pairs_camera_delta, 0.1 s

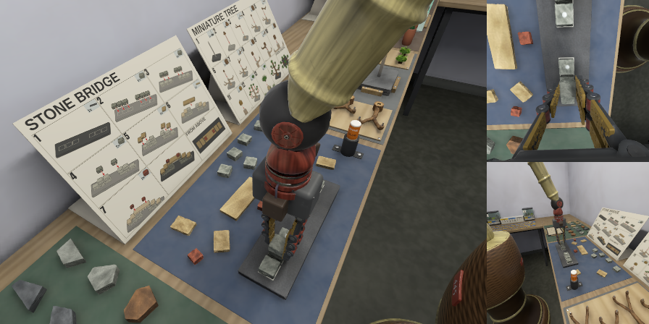R 68 143 537, 3 71 70, 86 34 -38, 29. Base. Camera 545, -4 -72 -70

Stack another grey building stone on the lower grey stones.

position x=-1 y=+6 z=+8 rotation rx=+0.0 ry=-0.1 rz=+0.0 grip=-6 | base forward=+0 left=+0 turn_left=+0.0
